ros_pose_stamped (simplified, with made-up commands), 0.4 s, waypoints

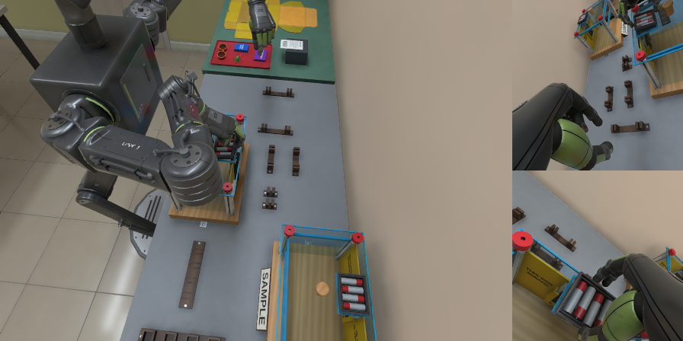R 324 -41 236, 0 0 -100, 100 4 0, 65, tips 14 8 125, 23 87 126, 5 91 126, -11 43 56, -22 42 51. L 392 334 312, 4 -8 -100, -42 90 -9, 13, tips 16 -27 124, 15 -66 126, 6 -43 74, -10 -40 66, -22 -39 59. Base. Camera 457 -569 892, -3 55 -83, 100 10 3
right_pose: {position: {x: 0.3238, y: -0.0407, z: 0.2362}, orientation: {x: 0.692, y: 0.722, z: 0.000, w: 0.002}}
right_gripper: {position: 0.0652}
right_thumb: {thumb_x: 0.0141, thumb_y: 0.0085, thumb_z: 0.1247}
right_index: {index_x: 0.0234, index_y: 0.0865, index_z: 0.1263}
right_middle: {middle_x: 0.0055, middle_y: 0.0909, middle_z: 0.1256}
right_ring: {ring_x: -0.0105, ring_y: 0.0428, ring_z: 0.0557}
right_little: {little_x: -0.0219, little_y: 0.0415, little_z: 0.0509}
left_pose: {position: {x: 0.3917, y: 0.3336, z: 0.3124}, orientation: {x: -0.216, y: 0.975, z: -0.044, w: 0.010}}
left_gripper: {position: 0.0129}
left_thumb: {thumb_x: 0.0155, thumb_y: -0.0270, thumb_z: 0.1243}
left_index: {index_x: 0.0153, index_y: -0.0664, index_z: 0.1255}
left_middle: {middle_x: 0.0061, middle_y: -0.0434, middle_z: 0.0736}
left_ring: {ring_x: -0.0095, ring_y: -0.0402, ring_z: 0.0660}
left_little: {little_x: -0.0217, little_y: -0.0389, little_z: 0.0591}
base: {forward: 0.0000, left: 0.0000, turn_left: 0.000}

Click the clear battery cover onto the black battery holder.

right_pose: {position: {x: 0.3283, y: -0.0430, z: 0.2375}, orientation: {x: 0.691, y: 0.723, z: 0.000, w: 0.002}}
right_gripper: {position: 0.0529}
right_thumb: {thumb_x: 0.0149, thumb_y: 0.0161, thumb_z: 0.1247}
right_index: {index_x: 0.0234, index_y: 0.0905, index_z: 0.1253}
right_middle: {middle_x: 0.0066, middle_y: 0.0784, middle_z: 0.1256}
right_ring: {ring_x: -0.0095, ring_y: 0.0398, ring_z: 0.0657}
right_little: {little_x: -0.0209, little_y: 0.0395, little_z: 0.0598}
left_pose: {position: {x: 0.3915, y: 0.3333, z: 0.3126}, orientation: {x: -0.215, y: 0.976, z: -0.044, w: 0.010}}
left_thumb: {thumb_x: 0.0154, thumb_y: -0.0273, thumb_z: 0.1242}
left_index: {index_x: 0.0147, index_y: -0.0658, index_z: 0.1253}
left_middle: {middle_x: 0.0060, middle_y: -0.0435, middle_z: 0.0739}
left_little: {little_x: -0.0216, little_y: -0.0389, little_z: 0.0592}
base: {forward: -0.0001, left: 0.0000, turn_left: 0.000}
